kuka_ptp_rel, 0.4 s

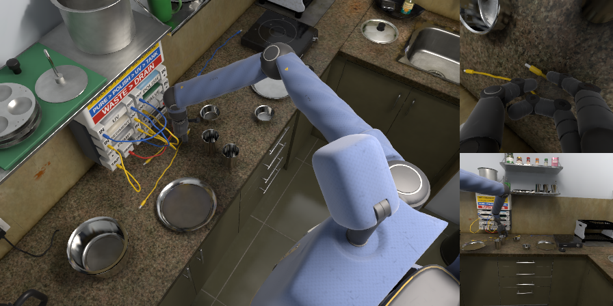R joints 89 18 -123 70 -58 -9 5, 967 -190 33, 26 -19 -95, -72 62 -32, 0, tips 0 -10 169, 15 28 178, -15 -26 119. Torso joints 863. Base. Camera 9 381 1502, 41 -37 -83, -67 -75 0

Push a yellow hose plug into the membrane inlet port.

PTP_REL {A1 2.49, A2 1.30, A3 1.27, A4 3.51, A5 -2.59, A6 -0.06, A7 1.31}
